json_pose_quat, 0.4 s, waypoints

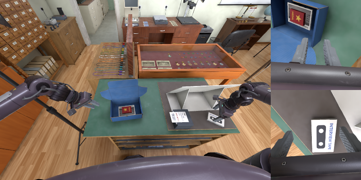R 362 -600 100, 4 1 -100, 84 -55 3, 91. L 469 199 205, 11 -48 -87, -8 87 -49, 30. Base. Camera 130 -11 739, 63 -8 -78, -12 -99 0
{"right": {"position": [0.362, -0.600, 0.100], "rotation": [0.004, 0.880, 0.475, 0.022], "gripper": 0.091}, "left": {"position": [0.469, 0.199, 0.205], "rotation": [0.045, -0.054, 0.965, -0.253], "gripper": 0.030}, "base": [0.000, 0.000, 0.000]}

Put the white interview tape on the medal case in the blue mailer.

{"right": {"position": [0.350, -0.649, 0.072], "rotation": [0.002, 0.899, 0.438, 0.000]}}
